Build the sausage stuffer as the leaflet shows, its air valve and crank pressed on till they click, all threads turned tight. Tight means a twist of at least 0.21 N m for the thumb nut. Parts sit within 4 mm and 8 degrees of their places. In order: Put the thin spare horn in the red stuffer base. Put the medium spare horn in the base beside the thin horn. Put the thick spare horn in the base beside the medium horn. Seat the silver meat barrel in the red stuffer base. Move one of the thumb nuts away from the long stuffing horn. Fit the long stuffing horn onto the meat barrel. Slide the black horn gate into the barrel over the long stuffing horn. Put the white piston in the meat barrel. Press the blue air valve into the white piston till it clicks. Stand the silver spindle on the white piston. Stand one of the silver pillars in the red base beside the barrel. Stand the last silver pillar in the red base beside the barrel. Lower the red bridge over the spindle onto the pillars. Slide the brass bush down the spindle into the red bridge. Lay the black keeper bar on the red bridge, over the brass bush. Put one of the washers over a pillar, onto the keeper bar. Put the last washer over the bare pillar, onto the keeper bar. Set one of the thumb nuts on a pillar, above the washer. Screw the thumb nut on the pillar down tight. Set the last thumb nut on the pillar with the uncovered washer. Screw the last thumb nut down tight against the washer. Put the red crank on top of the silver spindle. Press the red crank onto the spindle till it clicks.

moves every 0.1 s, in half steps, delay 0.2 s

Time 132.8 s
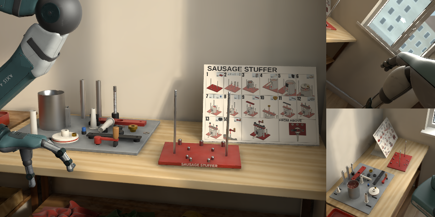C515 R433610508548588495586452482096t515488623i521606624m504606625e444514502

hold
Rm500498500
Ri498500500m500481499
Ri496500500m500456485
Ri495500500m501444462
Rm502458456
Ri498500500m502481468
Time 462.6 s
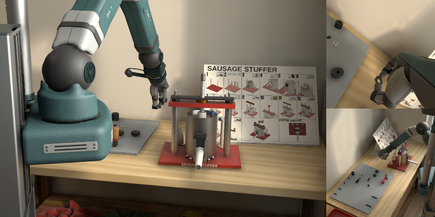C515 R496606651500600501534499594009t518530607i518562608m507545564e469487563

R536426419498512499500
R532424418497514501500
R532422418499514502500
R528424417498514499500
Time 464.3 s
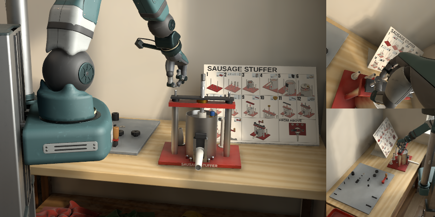C515 R511578610500600500555500584009t518530607i518562608m507545564e462466529

R503516499504504501500
R501518498502502501500
R500520500t500503499i501494497
R500524500
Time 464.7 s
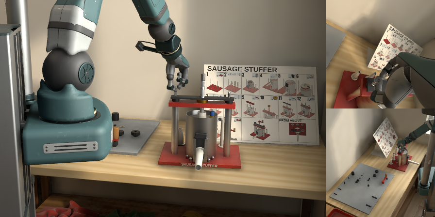C515 R511580610498600503558499581008t518530607i518562608m507545564e464467531

R502530501
R501524503t500502500i500496499
R501510498t500502499
R499502497t500502499i500499500
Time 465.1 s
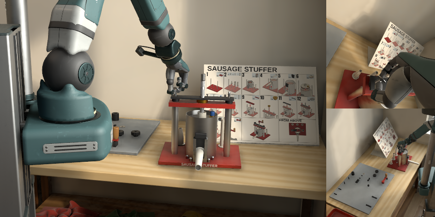C515 R511584610498600503559499581004t518532606i519557606m507545564e465468533

Rt500502500i500498500
Rt500502500
R500500500
Rm500500501
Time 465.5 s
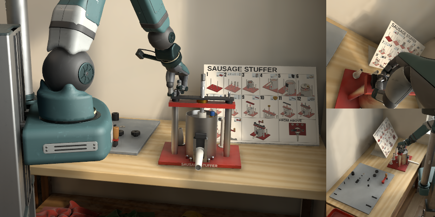C515 R511586610498600503559499581001t517534605i519556606m507545564e466468534

R500500500i500499500m500499502
Rm500499503
hold
R503500499m500500502
hold
R505500497500502500500m500500501
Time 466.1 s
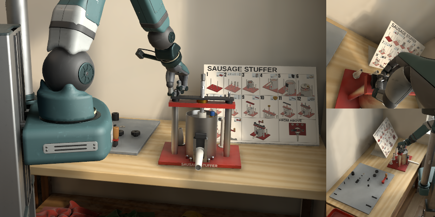C515 R511586610498600503559499581000t517535606i519556607m507544567e466468534

Ri500499500m500500501
R505498497m500500501
R503498497t500501500i500499500m500500501
R503500497m500500501
